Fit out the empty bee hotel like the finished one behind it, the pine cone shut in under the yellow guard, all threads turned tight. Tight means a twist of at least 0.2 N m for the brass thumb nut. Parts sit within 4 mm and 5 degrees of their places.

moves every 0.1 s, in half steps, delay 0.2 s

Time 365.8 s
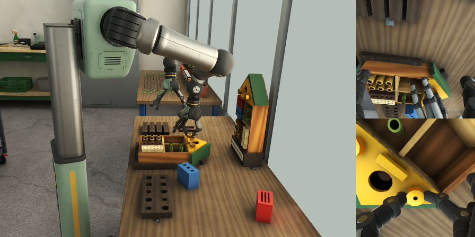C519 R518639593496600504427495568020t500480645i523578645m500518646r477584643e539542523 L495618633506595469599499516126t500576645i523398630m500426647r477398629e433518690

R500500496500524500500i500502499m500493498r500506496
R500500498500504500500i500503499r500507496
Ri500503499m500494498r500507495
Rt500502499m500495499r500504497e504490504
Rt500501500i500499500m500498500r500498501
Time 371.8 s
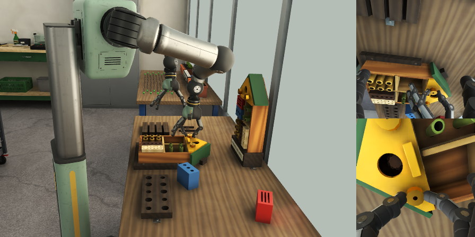C519 R518639593495600501402495520021t500479644i523579645m500518646r477584643e539539527 L495618633506595469599499516126t500576645i523398630m500426647r477398629e433518690

R498500496500614500500m500488496r500501499e496526485
R498500498500608500500t500507498r500500499e500504496
R498500498500570500500t500506498m500489496r500497502
Rm500490497r500496502
R498500498500504500500t500505498m500491497r500496502
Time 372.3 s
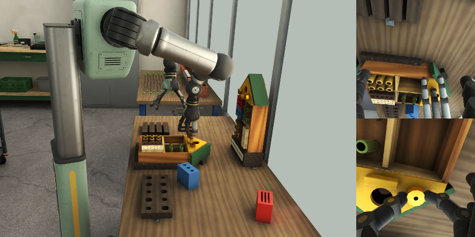C519 R518639593498600504466495594020t500480644i523578645m500518646r477583643e538545522 L495618633506595469599499516126t500576645i523398630m500426647r477398629e433518690

Rr500498500
Rt500504499m500493498r500499500e502492502
Rt500502500m500497500r500501500
Rt500500501m500501500e504486504
Rt500499500r500501500
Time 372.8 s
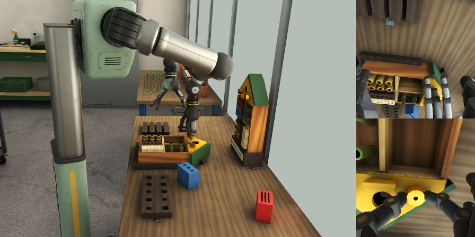C519 R518639593498600505471495595021t500480644i523578645m500518646r477579644e538544523 L495618633506595469599499516126t500576645i523398630m500426647r477398629e433518690

R498498498500494500500
R498496498500458500500t500499500m500501500e505476511
R500494498502416500500t500498500m500502500
R502494498502394500500
R500496498500390500500
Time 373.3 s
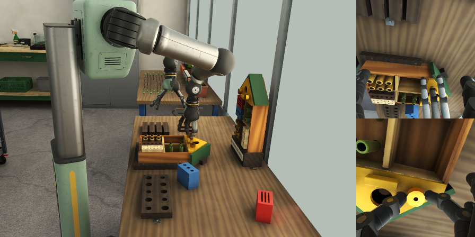C519 R518639593497600504451495587024t500478645i523578645m500520646r477580644e539540524 L495618633506595469599499516126t500576645i523398630m500426647r477398629e433518690

R500496498500390500500
R500494500500390500500t500499500i500507497r500506496
R500494500500388500500i500514492m500501500r500512493
R498496498500390500500t500499500i500514492r500516489
R498498498500390500500t500499500i500513491m500501500r500513491
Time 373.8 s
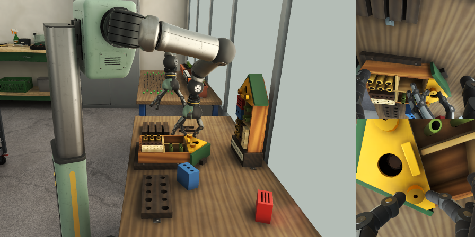C519 R518639593495600500400495503028t500476645i523581644m500522646r477583643e540532529 L495618633506595469599499516126t500576645i523398630m500426647r477398629e433518690

R498498498500390500500t500499500i500511492r500511492
R498498498500388500500i500509494e488462533
R498498498502388500500i500506496r500504497
R498498498502388500500i500504497
R496498498500390500500r500501499
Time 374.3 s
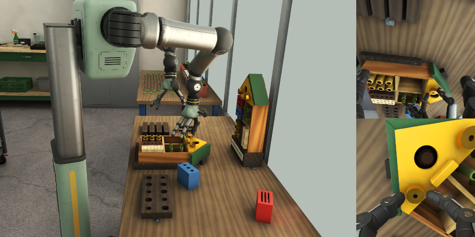C519 R518638593498600495446494416030t500475645i523600631m500523646r477601630e538523538 L495618633506595469599499516126t500576645i523398630m500426647r477398629e433518690

R498498498500390500500
R498500498500390500500
R498502496500388500500e500502502 Le504502498
R498502496500390500500e512530479 Le504504498
R499502494502388500500e515534472
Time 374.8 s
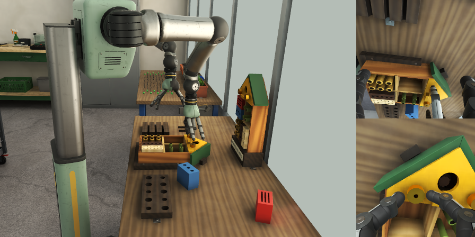C519 R518639593503600494545494411030t500475645i523603629m500523646r477601630e534514545 L495618633506595469599499516126t500576645i523398630m500426647r477398629e433518690

R500502496502388500500e505508491
R498502498500388500500r500502498
R496502498500394500500
R498500498500432500500
hold
